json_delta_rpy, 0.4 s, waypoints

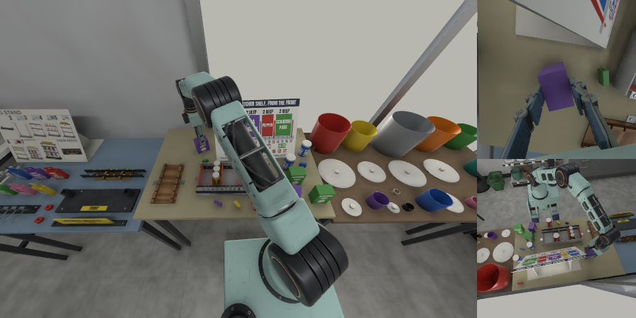R 620 290 884, 0 -1 -100, -92 -40 0, 46. Base. Camera -4 130 1477, 62 -4 -78, -7 -100 0

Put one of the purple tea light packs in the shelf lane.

{"arm": {"position": {"x": -0.2, "y": 0.0, "z": 6.6}, "grip": 0.29}, "base": {"forward": 0.1, "left": 0.0, "turn_left": 0.0}}
